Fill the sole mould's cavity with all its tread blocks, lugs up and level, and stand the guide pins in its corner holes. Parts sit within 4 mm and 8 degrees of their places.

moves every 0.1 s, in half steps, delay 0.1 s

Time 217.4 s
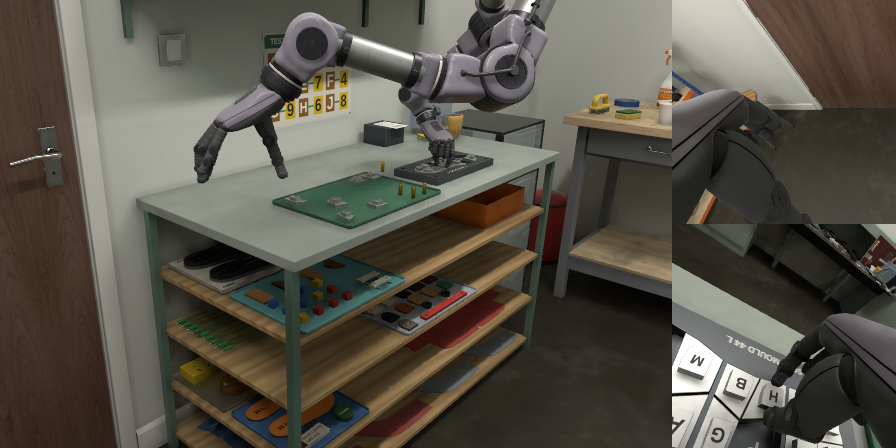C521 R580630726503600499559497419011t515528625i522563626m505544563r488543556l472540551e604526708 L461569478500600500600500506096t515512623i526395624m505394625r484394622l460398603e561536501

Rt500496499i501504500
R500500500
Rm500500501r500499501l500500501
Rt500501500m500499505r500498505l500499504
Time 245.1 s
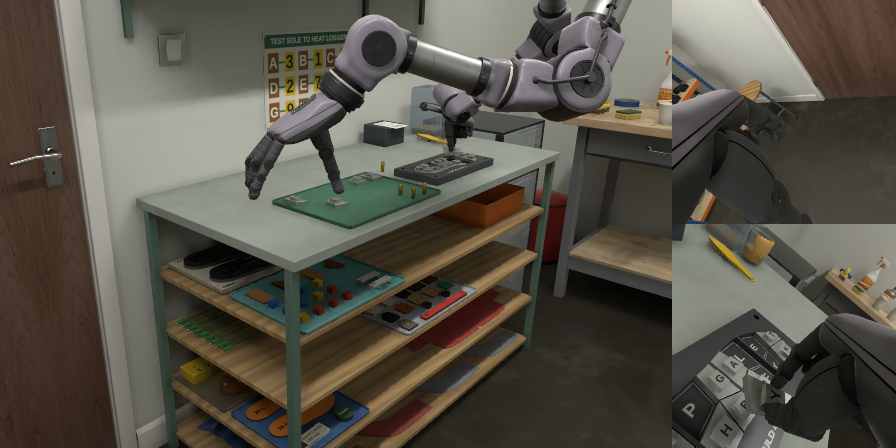C521 R591617732505599514557485581005t515532624i521559626m505545563r488542556l472539552e639529681 L483569459500600500600500505096t515512623i526395624m505394625r484394622l460398603e583536482

R555504574500552497500
R550508565500546497500
R537520550502534499500
R522534529502520499500
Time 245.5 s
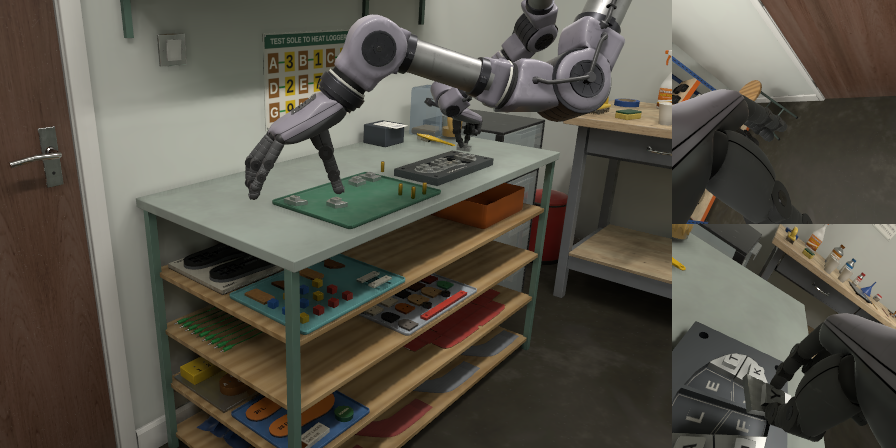C521 R603618747511599512582484555005t515532624i521559626m505545563r488542556l472539552e630527687 L483569459500600500600500505096t515512623i526395624m505394625r484394622l460398603e583536482

R509540511
R503534500499502498500
R502522499
R499510498
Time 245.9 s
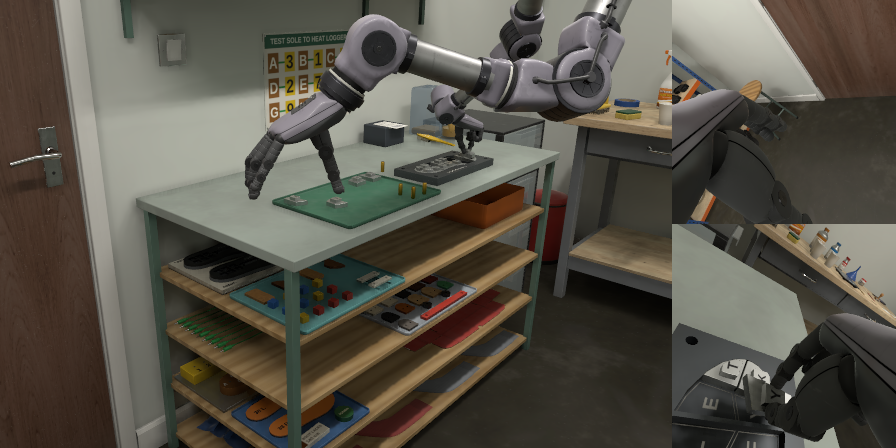C521 R606625751513599511587484547005t515532624i521559626m505545563r488542556l472539552e619532683 L483569459500600500600500505096t515512623i526395624m505394625r484394622l460398603e583536482

hold
hold
hold
hold
R500506500
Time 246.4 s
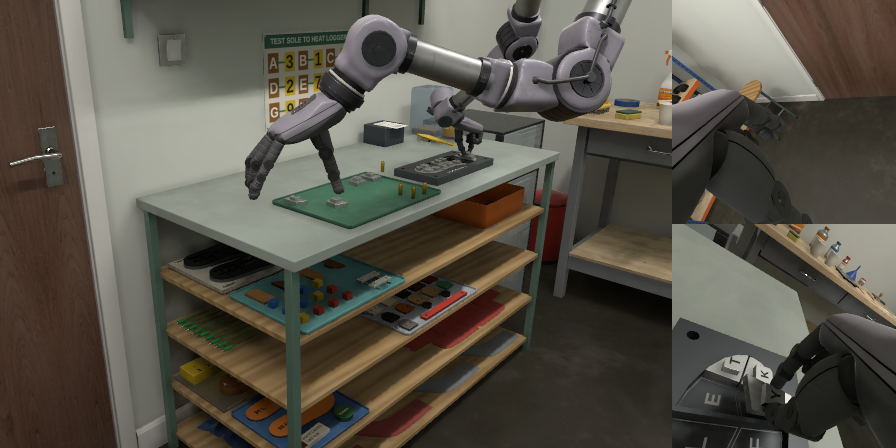C521 R606626751513599511587483547005t515532624i521559626m505545563r488542556l472539552e617533682 L483569459500600500600500505096t515512623i526395624m505394625r484394622l460398603e583536482

R500508500500498500500
R500508500
R503506500
R500504500
